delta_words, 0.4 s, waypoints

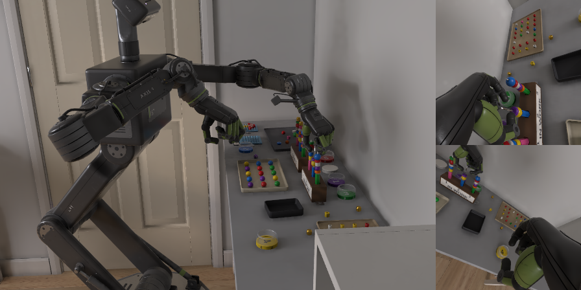R -1 421 1180, 1 100 1, 100 0 -8, 13, tips 17 27 106, 18 67 107, 7 44 74, -10 40 66, -21 39 60. L 278 537 1390, 0 100 4, -52 -3 85, 11, tips 18 -28 107, 18 -65 108, 6 -43 73, -10 -41 65, -21 -39 59. Base. Camera 660, -1 34 94, 100 4 0

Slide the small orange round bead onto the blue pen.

R right 0 open 1t500499500i500500500m500500500r500501500l500500500 L right 1 up 36 away 2 close 1t500499499i499500500m500500501r500501501l500500500 B500500500
